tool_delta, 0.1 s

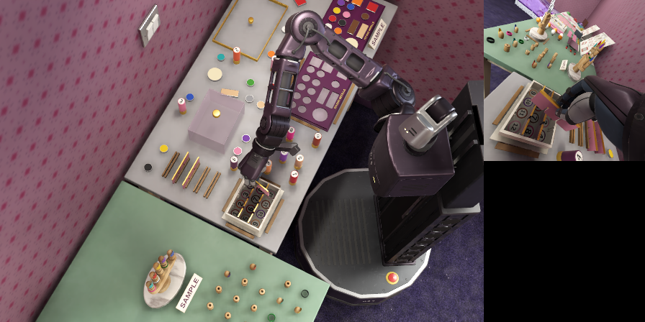R 63 1670 572, 2 100 -9, -62 -6 -78, 0, tips 13 32 104, 20 44 105, 6 43 105, -9 36 47, -19 35 43. Base. Camera 1801, 1 94 35, 100 -2 0

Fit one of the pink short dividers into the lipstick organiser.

R507494517501502488501t501513495i498494497m498493496r500500500l500500500 B500500500
